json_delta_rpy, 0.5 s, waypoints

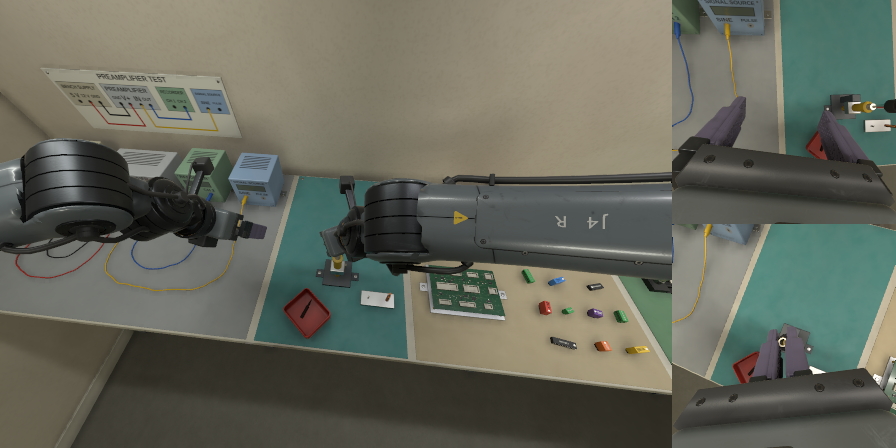R 521 35 209, 47 27 -84, 50 -87 0, 11. L 511 247 233, 49 -10 -86, -20 -98 0, 94. Camera 232 8 664, 58 6 -81, 11 -99 0

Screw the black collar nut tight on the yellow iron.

{"right": {"position": {"x": 0.1, "y": -0.6, "z": -8.3}, "grip": 0.00}, "left": {"position": {"x": 0.1, "y": -0.3, "z": 0.0}}}
